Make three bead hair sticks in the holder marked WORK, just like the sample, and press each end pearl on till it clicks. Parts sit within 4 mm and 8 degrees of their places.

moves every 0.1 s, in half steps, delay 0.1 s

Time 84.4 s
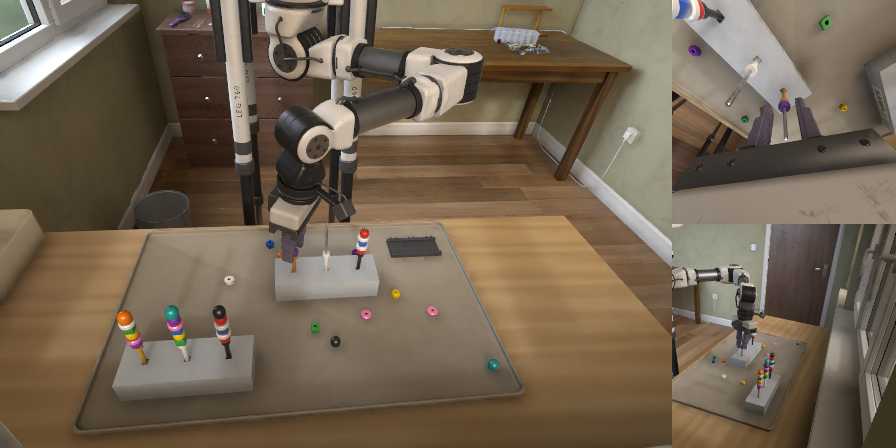C539 R484623377490599502469499405031e556563435

R502434498
R508416498500502498500e496454504
R524414490e496448508
R544422479498502496500
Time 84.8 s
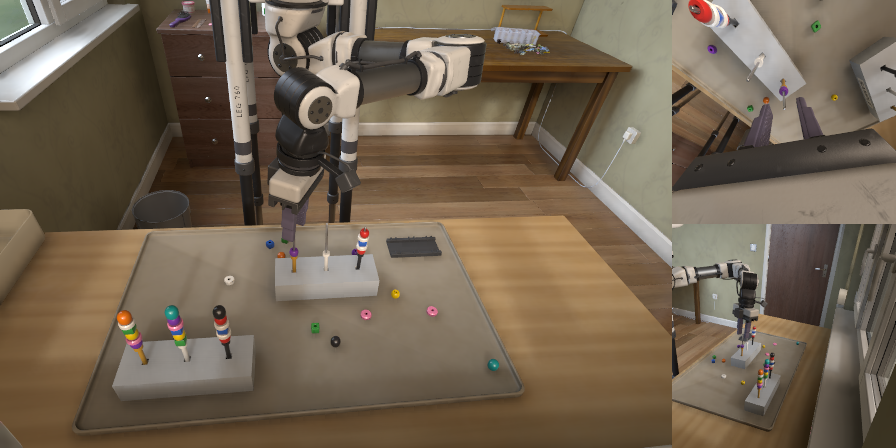C539 R485610376491600502469499405034e555556436

R568452467498504496500
R584486461500504496500
R584524459500504496500e510514512
R576552463498504494500
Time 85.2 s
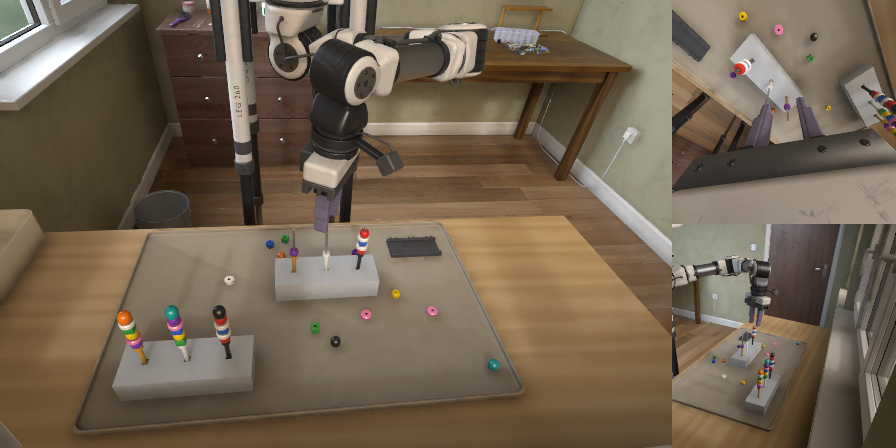C539 R501600369493600502466499406034e556552439

R562574471496504494500
R548588479498504496500e508542504
R536594482498504496500e506544502
R530594484498504496500e502542498
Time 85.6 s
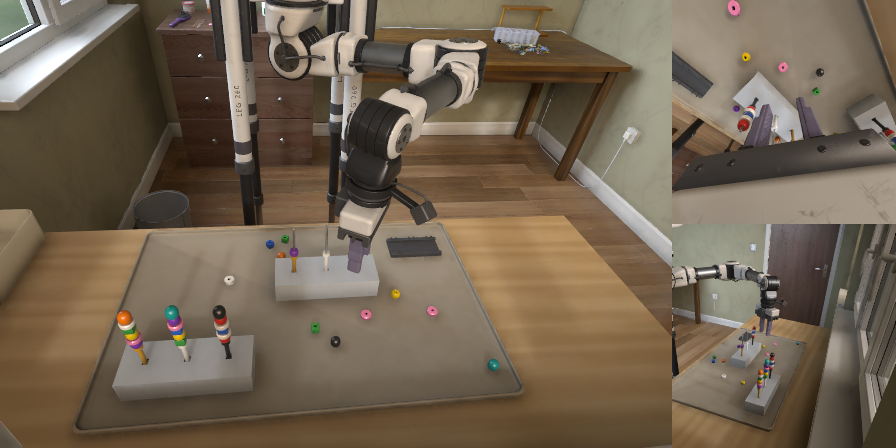C539 R512614363496600501464499407034e558559440

R522584488e502540500
R518570492498502498500e502534500
R510550496
R504532498
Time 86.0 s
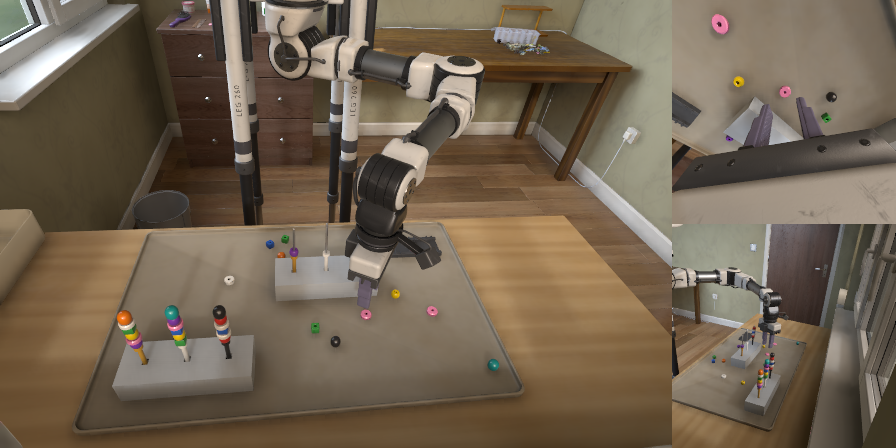C539 R518632361498600500462499408034e559568440

R500514498
R500504500
hold
hold
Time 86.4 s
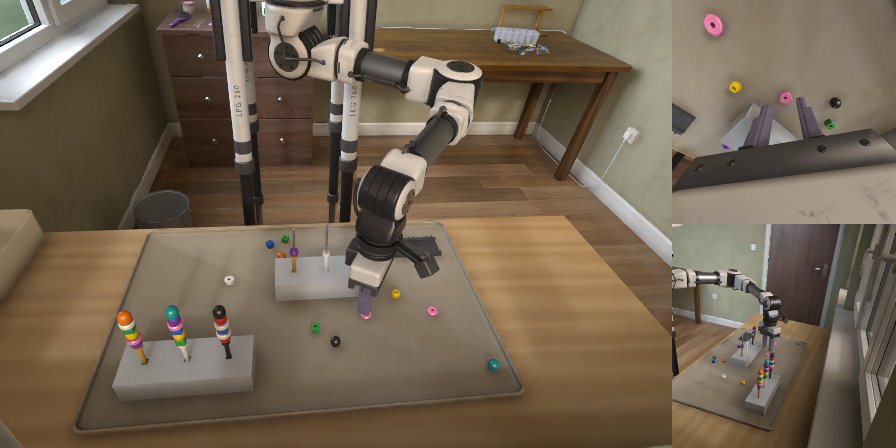C539 R518636360498600499462499408034e559570440

R500516498
R500532496
R500536496
R500530498
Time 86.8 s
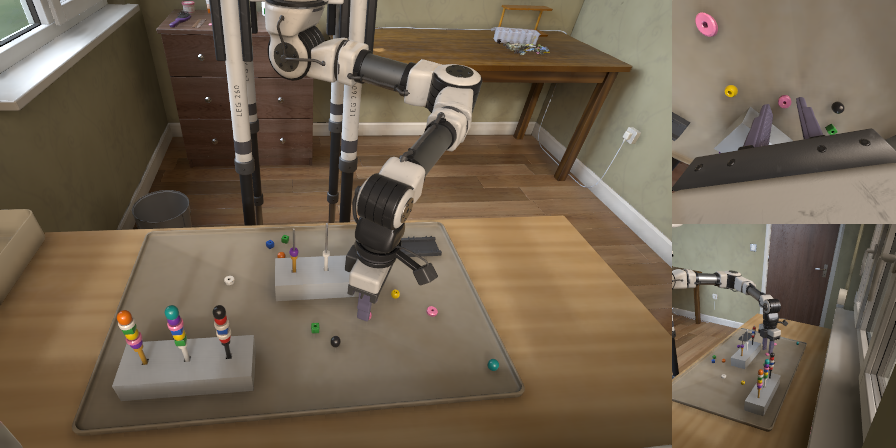C539 R518640360498600499462499408034e558572440

R500518500
R500508500
hold
hold
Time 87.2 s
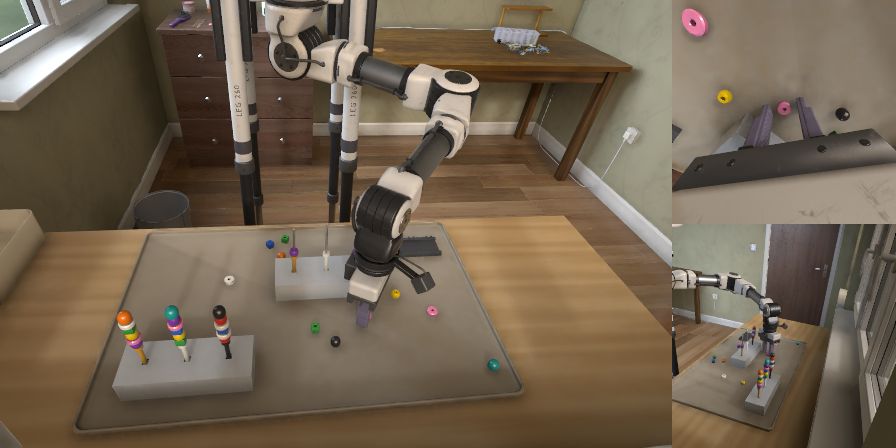C539 R518644360498600499462499408034e558575440

R500500500500500500465
hold
hold
hold
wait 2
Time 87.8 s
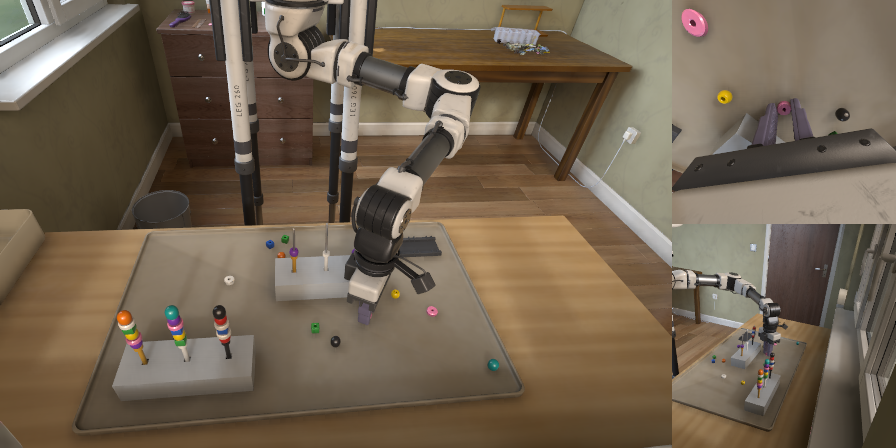C539 R518644360498600499462499408019e558575440

R498498500
R492482496e498484494
R484462492
R474440492500496500500
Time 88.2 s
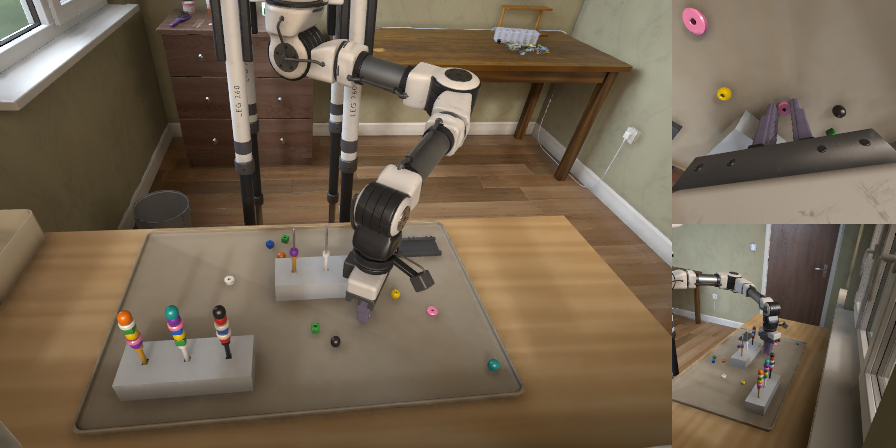C539 R517643359498600499462499408019e558574439

R464428496500490500500
R460432506500480500500
R458442518500470500500e494464492
R458446524500464500500e496464496
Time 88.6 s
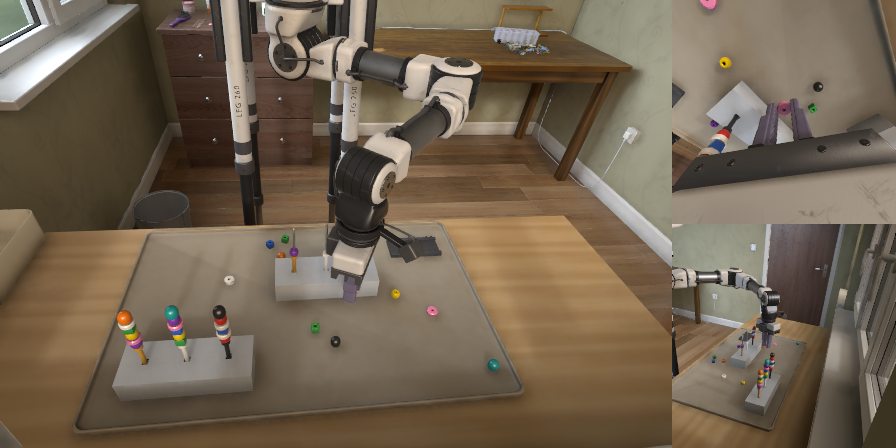C539 R509627359498600499472499404019e556567436

R456448529502462500500e498468500
R454450531502464500500e496468498
R454452529500464500500e494470496
R454450529500464500500e494470496
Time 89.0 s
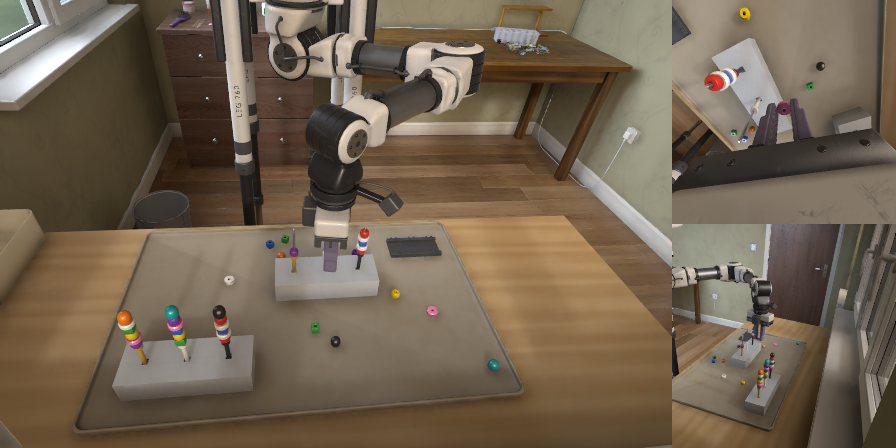C539 R500616366499600499499499400019e556560436

R454450531500464502500e492468496
R456450529500462502500e490466496
R458454528502464500500e488464494
R466464524502468500500
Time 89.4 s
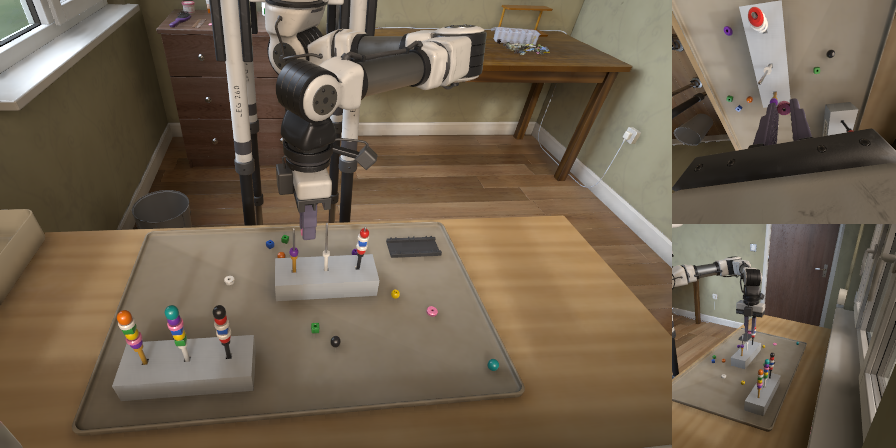C539 R490605372499600499527499404018e554552435

R476476518500474500500
R482486512500484500500
R484494510
R490498506500498502500
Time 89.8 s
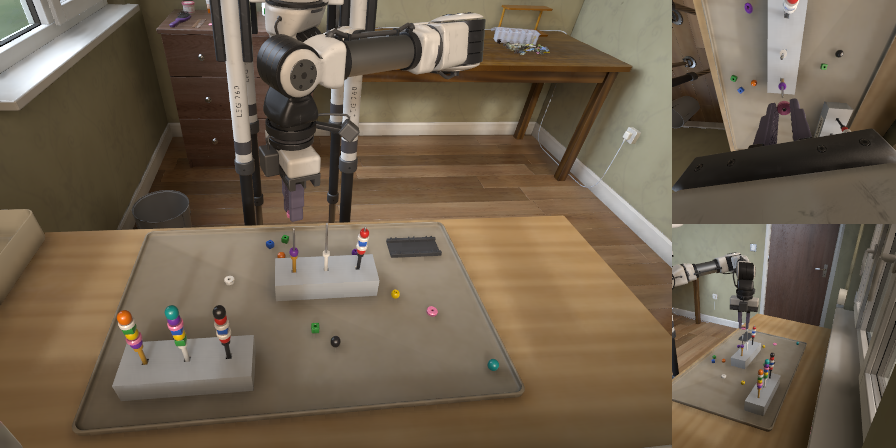C539 R485601376499600499542500409018e552548434

hold
hold
hold
R506516500
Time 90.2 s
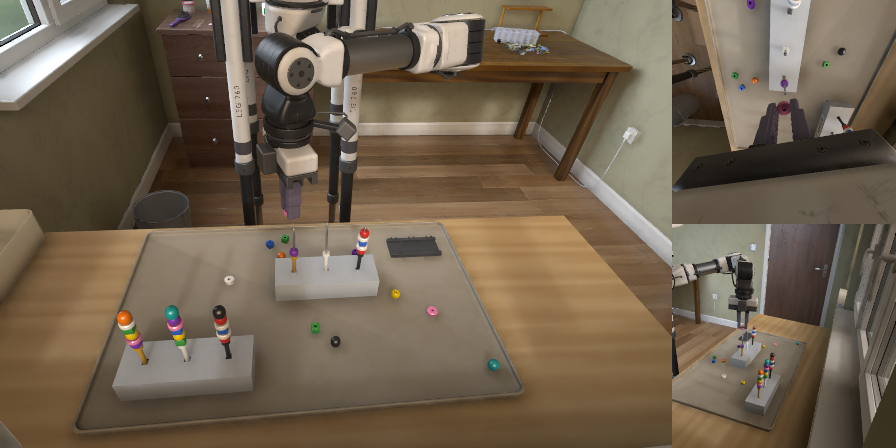C539 R484600376499600499543500410018e552548434

R512528500
R510532498
R504528498
R500524500e500506498
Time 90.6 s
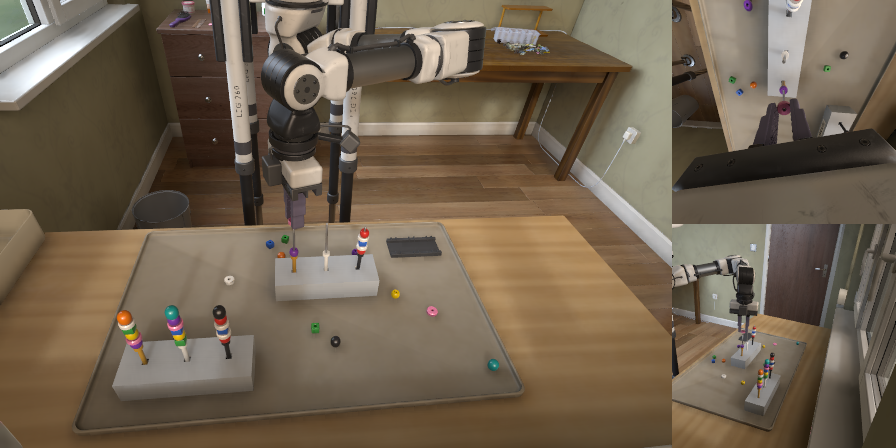C539 R485606376498600499543500410018e554550435

R500522500e498500498
R500528500e498508496
R498536502
R498540502500500500500
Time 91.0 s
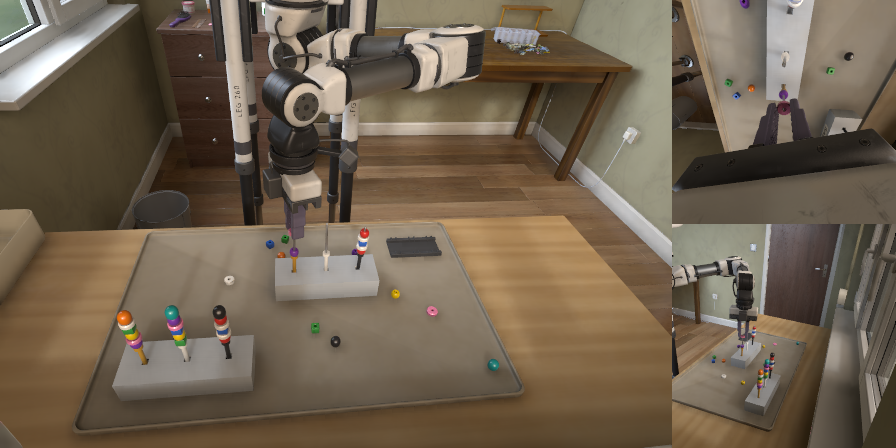C539 R485611376499600499543500410018e554552434

R498538502
R498530500
R498520500
R500510500
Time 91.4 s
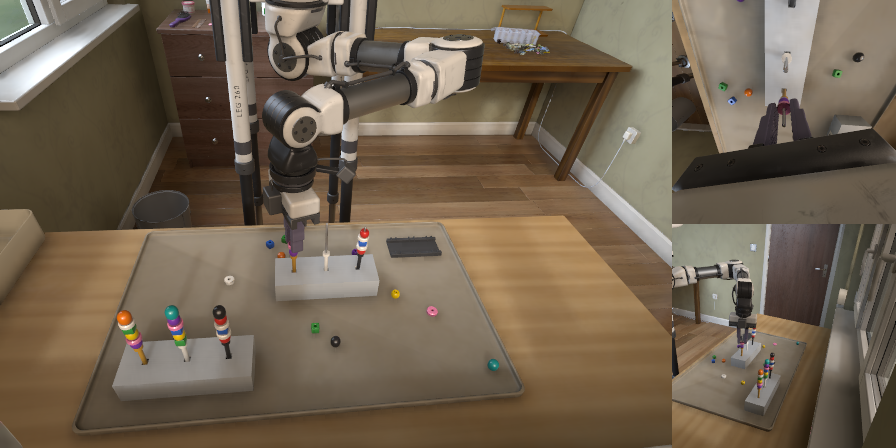C539 R485619376499600500543500410018e554557434

R500504502500500500517
hold
hold
hold
